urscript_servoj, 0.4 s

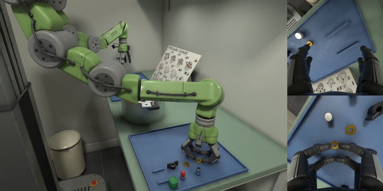R joints 23 16 32 42 146 107 -13, 542 -391 3, 1 0 -100, -72 69 -1, 16, tips 18 -17 130, 18 16 130, -18 6 129, -18 -6 129. L joints 38 14 43 54 123 143 -41, 474 508 144, 0 0 -100, 59 81 0, 126, tips 19 74 147, 18 -74 147, -18 -74 147, -18 75 147. Torso joints 782. Base. Camera 205 -788 465, 28 87 -41, 95 -31 -1
servoj([0.3987, 0.2724, 0.5511, 0.7250, 2.5470, 1.8675, -0.2279]) # right
rq_move(222) # right
set_thumb([0.018, -0.017, 0.130]) # right
set_index([0.018, 0.016, 0.130]) # right
set_middle([-0.018, 0.006, 0.129]) # right
set_ring([-0.018, -0.006, 0.129]) # right
servoj([0.6687, 0.2479, 0.7470, 0.9340, 2.1546, 2.5014, -0.7141]) # left
rq_move(0) # left
set_thumb([0.019, 0.074, 0.147]) # left
set_index([0.018, -0.074, 0.147]) # left
set_middle([-0.018, -0.074, 0.147]) # left
set_ring([-0.018, 0.075, 0.147]) # left
set_torso([0.782])
set_base([0.000, 0.000, 0.0000])

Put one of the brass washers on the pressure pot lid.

servoj([0.3998, 0.2394, 0.6115, 0.7499, 2.5124, 1.9448, -0.2666]) # right
rq_move(253) # right
set_thumb([0.018, -0.013, 0.128]) # right
set_index([0.018, 0.010, 0.128]) # right
set_middle([-0.018, 0.003, 0.127]) # right
set_ring([-0.018, -0.002, 0.127]) # right
servoj([0.6692, 0.2467, 0.7486, 0.9341, 2.1536, 2.5027, -0.7156]) # left
set_ring([-0.018, 0.074, 0.147]) # left
set_base([0.000, 0.000, -0.0002])
